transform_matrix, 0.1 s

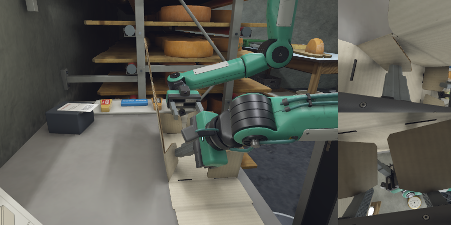R 425 -121 81, 11 97 -23, -99 10 -4, 73. L 502 37 54, 38 -66 -64, -10 -72 68, 0. Base. Camera 656 483 337, -25 -90 -36, -97 26 1
right matrix: 0.014 -0.994 0.111 0.425 -0.236 0.104 0.966 -0.121 -0.972 -0.040 -0.233 0.081; gripper: 0.073
left matrix: 0.918 -0.096 0.384 0.502 0.201 -0.723 -0.661 0.037 0.342 0.684 -0.645 0.054; gripper: 0.000
base: 0.000 0.000 0.000

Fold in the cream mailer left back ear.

right matrix: -0.006 -0.994 0.112 0.425 -0.239 0.110 0.965 -0.123 -0.971 -0.021 -0.238 0.073; gripper: 0.074
left matrix: 0.947 -0.097 0.308 0.500 0.146 -0.722 -0.676 0.051 0.288 0.685 -0.669 0.059
